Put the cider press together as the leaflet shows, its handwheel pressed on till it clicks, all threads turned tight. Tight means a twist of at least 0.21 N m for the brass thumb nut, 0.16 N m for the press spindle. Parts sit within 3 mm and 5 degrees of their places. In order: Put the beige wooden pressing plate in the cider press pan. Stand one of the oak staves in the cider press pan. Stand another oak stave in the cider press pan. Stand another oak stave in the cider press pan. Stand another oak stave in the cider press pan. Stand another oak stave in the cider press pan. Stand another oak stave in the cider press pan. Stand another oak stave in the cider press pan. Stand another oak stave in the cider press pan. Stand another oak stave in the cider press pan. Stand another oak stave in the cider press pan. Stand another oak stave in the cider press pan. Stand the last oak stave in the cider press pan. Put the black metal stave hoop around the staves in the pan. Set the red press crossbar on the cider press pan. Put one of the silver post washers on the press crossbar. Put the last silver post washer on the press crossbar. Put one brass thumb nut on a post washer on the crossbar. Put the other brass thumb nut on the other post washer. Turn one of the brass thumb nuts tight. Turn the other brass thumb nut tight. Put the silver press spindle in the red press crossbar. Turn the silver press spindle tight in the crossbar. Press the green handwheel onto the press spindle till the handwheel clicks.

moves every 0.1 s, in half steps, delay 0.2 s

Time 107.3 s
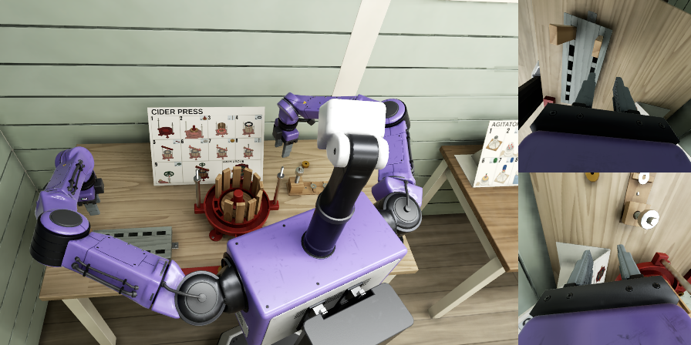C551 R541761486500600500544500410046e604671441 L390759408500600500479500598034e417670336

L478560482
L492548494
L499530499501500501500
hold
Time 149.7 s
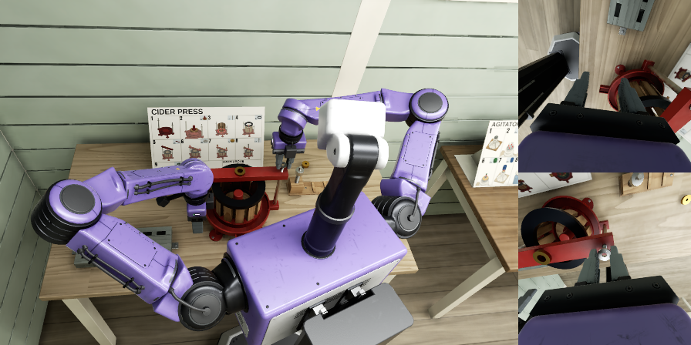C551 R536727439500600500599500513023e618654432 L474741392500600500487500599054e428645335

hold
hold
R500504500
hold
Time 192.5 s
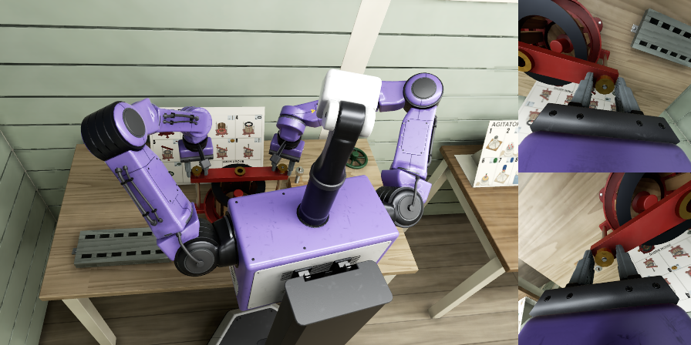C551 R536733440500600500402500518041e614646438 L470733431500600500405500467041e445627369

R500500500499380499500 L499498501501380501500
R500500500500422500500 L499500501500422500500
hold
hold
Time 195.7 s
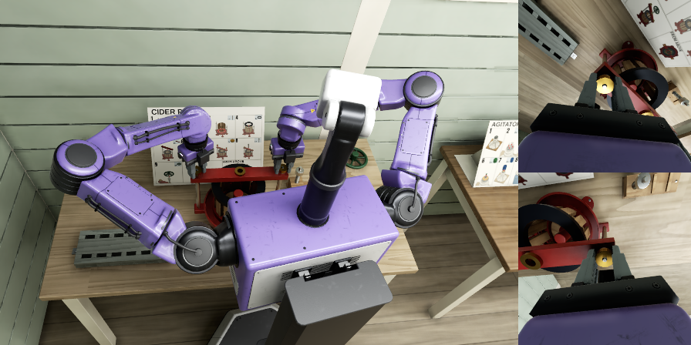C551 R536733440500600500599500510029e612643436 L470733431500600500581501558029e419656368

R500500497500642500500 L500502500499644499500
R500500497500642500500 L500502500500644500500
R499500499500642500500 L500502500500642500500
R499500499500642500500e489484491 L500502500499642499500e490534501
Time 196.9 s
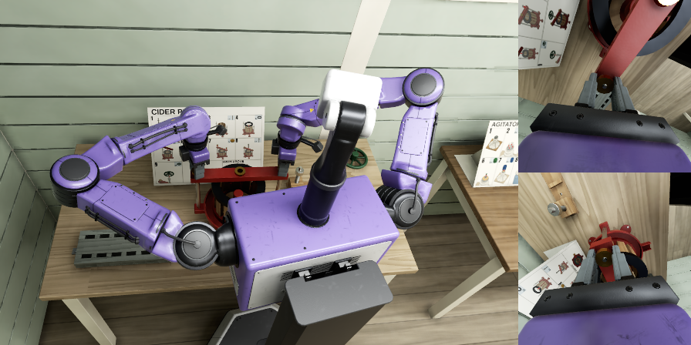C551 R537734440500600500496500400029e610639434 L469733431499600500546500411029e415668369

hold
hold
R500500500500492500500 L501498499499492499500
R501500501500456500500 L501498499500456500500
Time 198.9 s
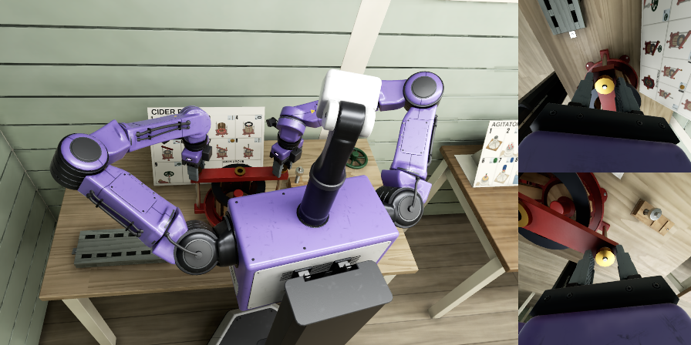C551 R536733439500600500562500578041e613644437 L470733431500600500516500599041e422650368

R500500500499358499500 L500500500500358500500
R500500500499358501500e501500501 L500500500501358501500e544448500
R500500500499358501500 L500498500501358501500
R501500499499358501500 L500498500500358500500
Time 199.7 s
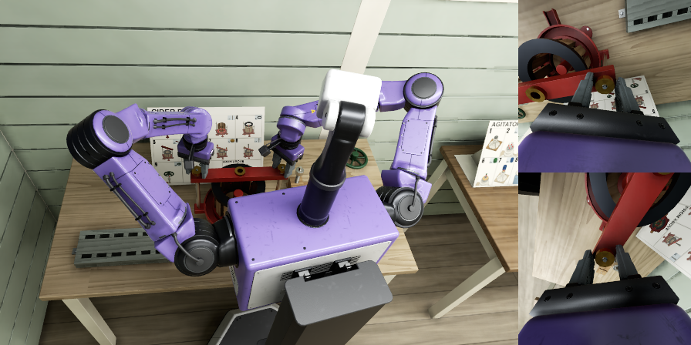C551 R536734439500600500422500563041e614646438 L470734431500600500401500516041e437633369

R500500500499358499500 L500498500500358500500e578458505
R500500500500358500500 L500498500501358501500
R500500500500364500500 L499498501501364501500e578468505
R500500500500400500500 L497500500501402501500
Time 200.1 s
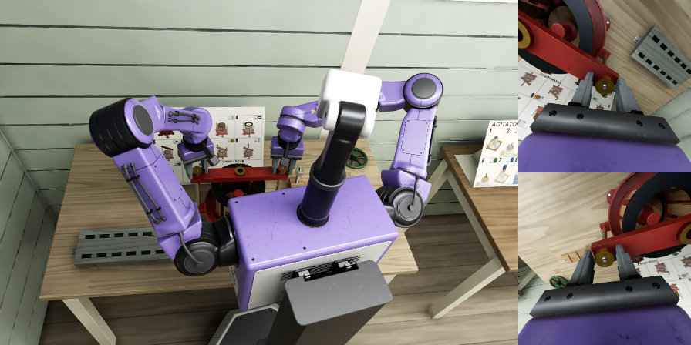C551 R536734439500600500401500489041e614646438 L470734431500600500419500441041e448625370

L499500499500444500500
hold
R499498499500494500460 L500500500500494500460
L500500500
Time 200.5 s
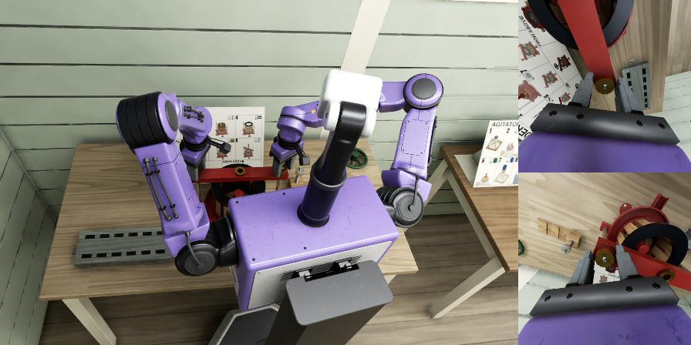C551 R537734440500600500425500434041e614647438 L470733431499600500467500406041e459621371

hold
hold
R499500499500508500500 L500500500500508500500
R499500499500544500500 L501500499500546500500
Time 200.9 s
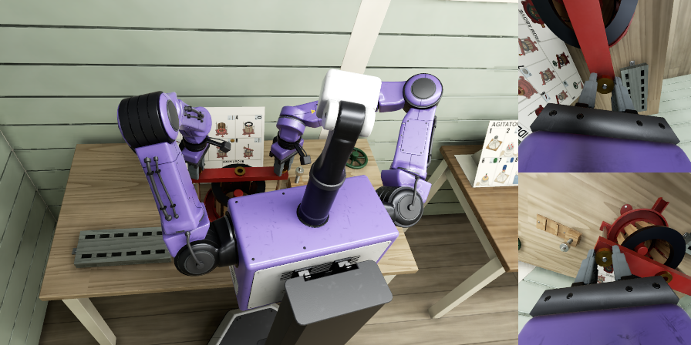C551 R536734440501600500427501432029e614647438 L469734431500600500470500405029e459621371

R499500499500584500500 L501500499500590500500
R499500499500618500500 L501500499499626499500e424530494
R499500499500634500500 L501500499499642499500
R499500499500640500500 L501500499499646499500e410548493
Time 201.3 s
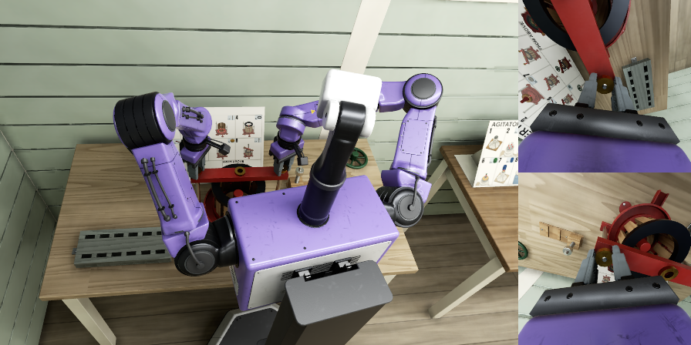C551 R536734440501600500416501446029e614647438 L469734431500600500453500412029e456622370

R499500499501642501500e499492496 L501500499499648499500
R499500499501642501500 L501500499499648499500
R499500499501642501500 L501500499499650499500e424560497
R499500499503642500500 L501500499499650499500
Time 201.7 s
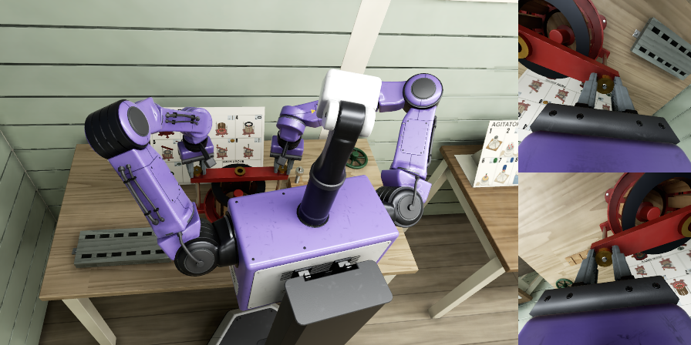C551 R536734440500600499401501517029e614647438 L469734431500600500404500471029e443628369

R499500499501642499500 L501500499499650499500
R499500499501642499500 L501500499499648499500e442562499
R499500499501642499500 L501500499499648499500
R499500499501642499500 L501500499499648499500
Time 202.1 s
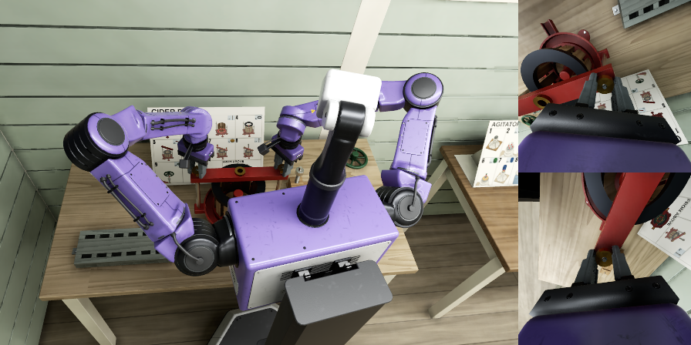C551 R536734440500600500441500581029e614646438 L470734431500600500413500549029e432637369

R499500499503642500500 L500500500499650499500e459556500
R499500499503642500500 L500500500499650499500
R499500499503642500500e495488494 L500500500499650499500
R499500499503642500500 L500500500499648499500
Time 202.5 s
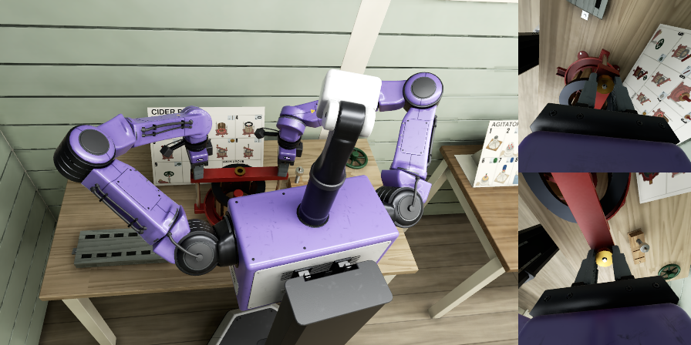C551 R536734440500600500515500599029e613645437 L470734431499600500476500597029e425646368

R499500499503642500500 L500500500499648499500e474548502
R500500500501642499500 L500500500499648499500
R500500500501642499500 L500500500499648499500
R500500500501640499500 L500500500499648499500e483544502
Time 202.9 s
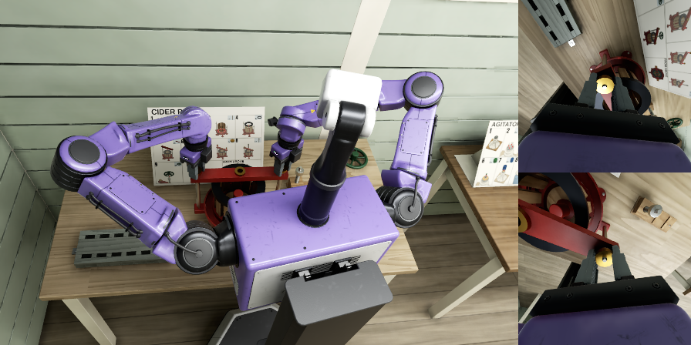C551 R536734440500600500580500560029e613644437 L470734431499600500554500584029e420653368

R500500500501640499500 L500500500499648499500
R500500500501640499500 L500500500499648499500
R500500500501640499500e490486493 L500500500499648499500
R500500500501642499500 L500500500500648500500
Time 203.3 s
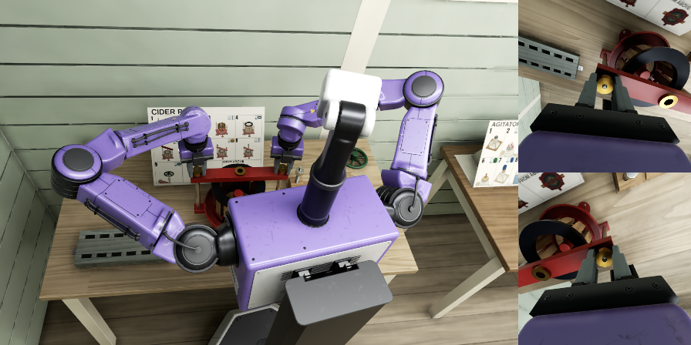C551 R536734440500600500599500487029e612643436 L470734431500600500598500518029e417660369

R500500500501636499500 L500500500500642500500
R500500500500600500500 L500500500500606500500e493526501
R500500500500560500500 L500500500500564500500
hold
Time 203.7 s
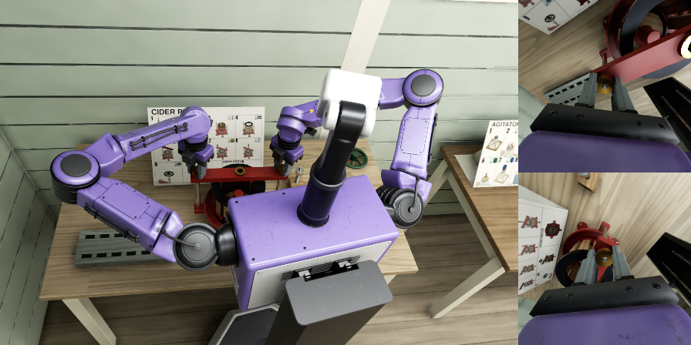C551 R536734440501600500564500423029e611641435 L469734431500600500582500443030e415665369

hold
hold
hold
R500500500500504500511 L500500500500502500510
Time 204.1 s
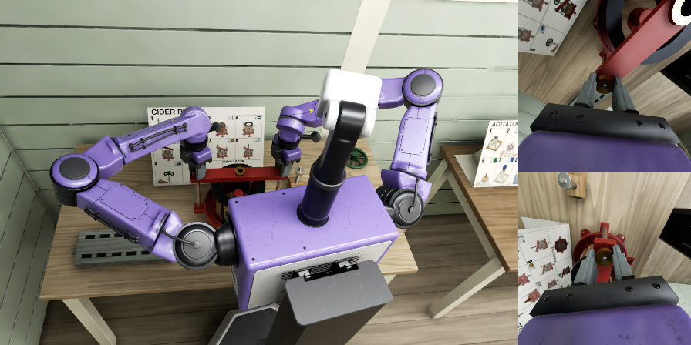C551 R536734440501600500543500410030e611641435 L469734431499600500564500423031e415667369

hold
hold
hold
R501486499500500500507 L501486499
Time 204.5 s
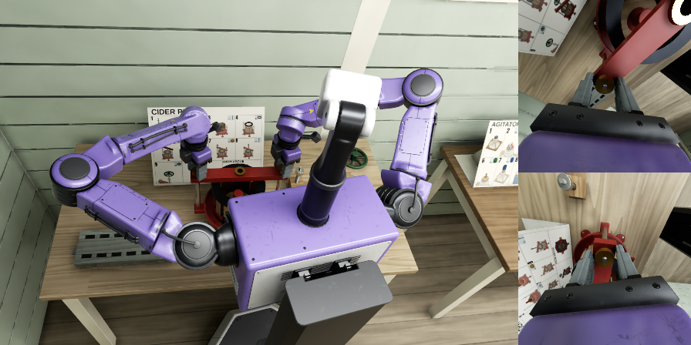C551 R536734440501600500542500409041e611641435 L469734431499600500564500423041e415667369

R501460499 L501460499
R511446512500490500500 L490446495500496500500
R528450537500476500500 L472446490500488500500
R545480561500462500500 L464462487500476500500
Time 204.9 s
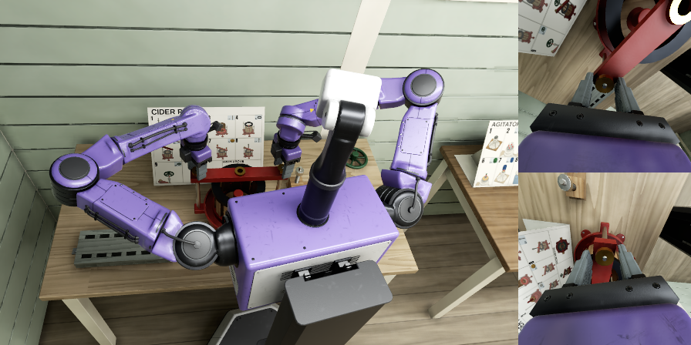C551 R536732440501600500542500409048e611640434 L470732431499600500563500423041e415666368

R559520579500454500500 L466480490500464500500
R564556588500452500500 L475492493499456501500
R567576591499450499500 L480500496497450500500
R567584591500450500500 L483500496500450500500
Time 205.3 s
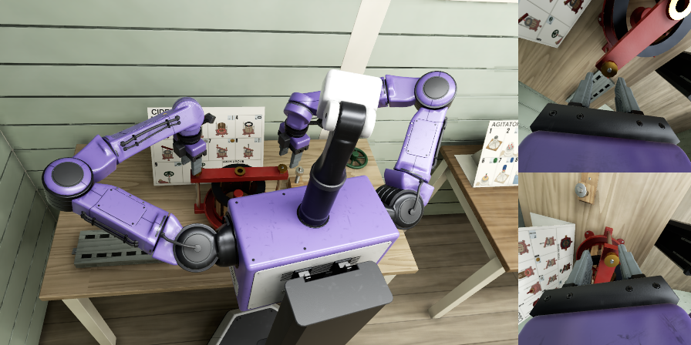C551 R542727447500600500556500417048e618641433 L465725429500600501571501430041e414664363

R567588588500450500500 L482502495500450500500
R559596576501450499500 L483502494500450500500
R547610560501450499500 L483502494500450500500e496504487
R532616541503452500500 L483502494500450500500
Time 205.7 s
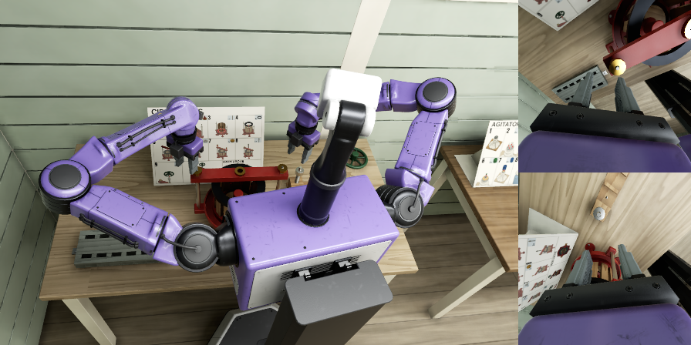C551 R552740462500600499577500436048e623648436 L462725429500600500587500451041e413664361

R519616523501458501500 L482502495500450500500
R508604512501468501500 L482502495500450500500
R503592503 L483502494500450500500
R500578500 L485502495500450500500
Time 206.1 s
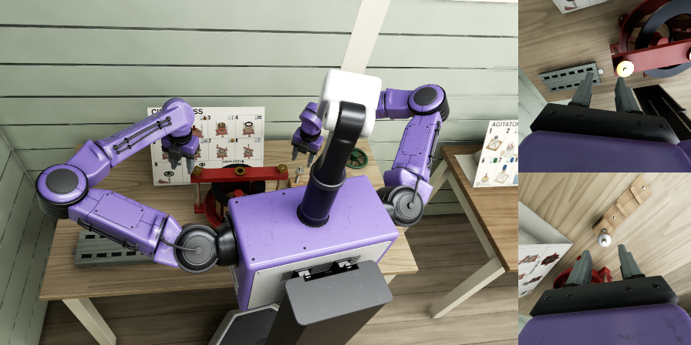C551 R559757470500600499591499458048e623657441 L459725428500600500597500477041e413664358

R500566500 L485502495500450500500
R500548500 L485502495500450500500
R500528500 L485502495500450500500
L483502494500450500500
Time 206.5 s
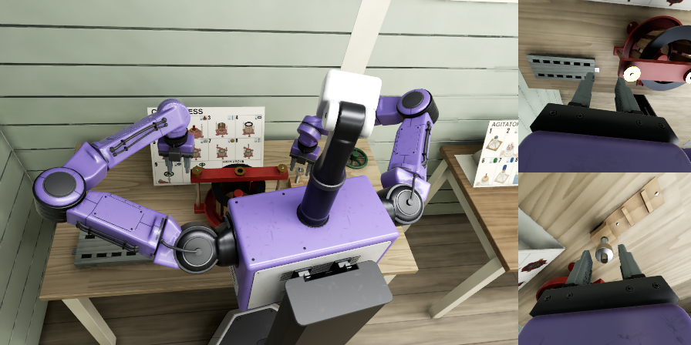C551 R559771470500600500594500465048e620664444 L457725427500600500600500505041e412664356

L483502494499450501500
L483502494499450501500
L483502494499450501500
L483502496500450500500e496506487
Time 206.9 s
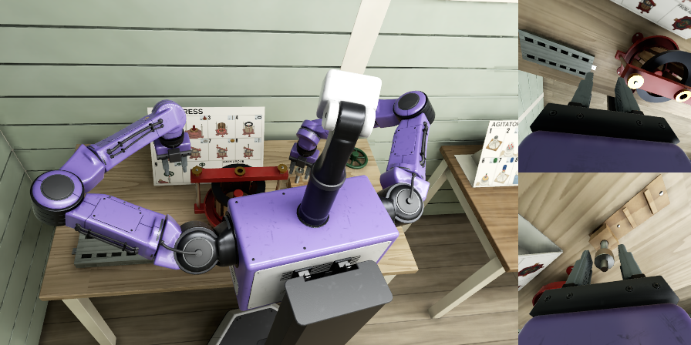C551 R559774470500600500594500465048e619666445 L454726426500600500595500532041e412663354

R500500500e493496501 L485502495500452500500
L486502497500460500500
L489502497500470500500
L493502498500482500500
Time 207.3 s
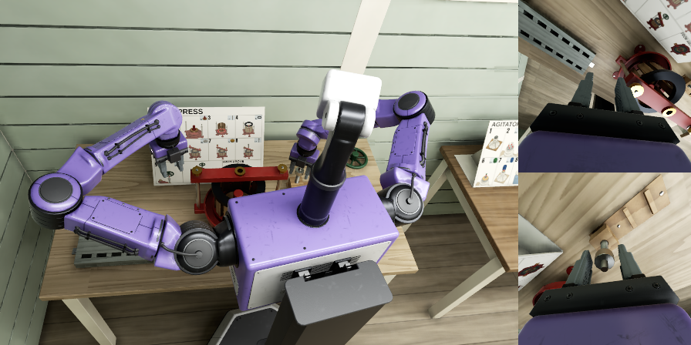C551 R559774470500600500594500465048e619666445 L451726426500600500582500557041e412664352

hold
hold
hold
hold
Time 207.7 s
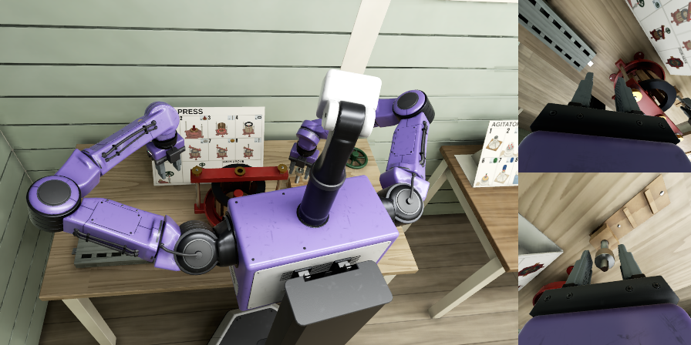C551 R559774470500600500594500465048e618665445 L450727425500600500574500568041e411664351

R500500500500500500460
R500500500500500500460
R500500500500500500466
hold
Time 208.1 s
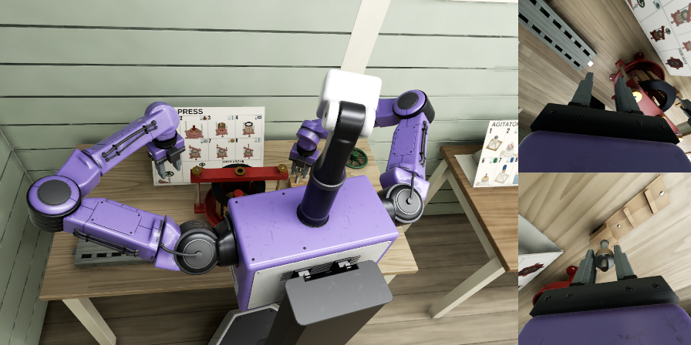C551 R559774470500600500594500465031e618665445 L450727425500600500574500568041e411664351

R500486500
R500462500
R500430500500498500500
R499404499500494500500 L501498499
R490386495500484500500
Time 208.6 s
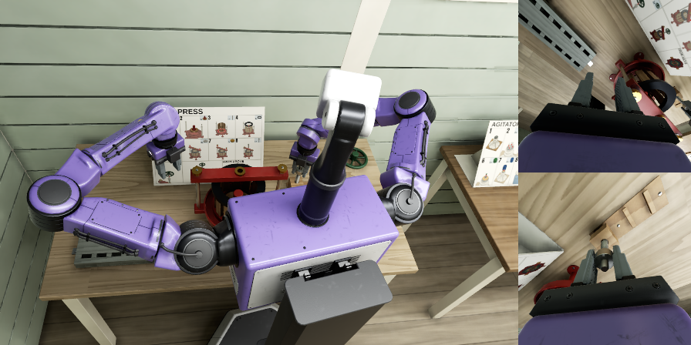C551 R559771470500600500594500465031e619665445 L450727425500600499574500568041e411664351

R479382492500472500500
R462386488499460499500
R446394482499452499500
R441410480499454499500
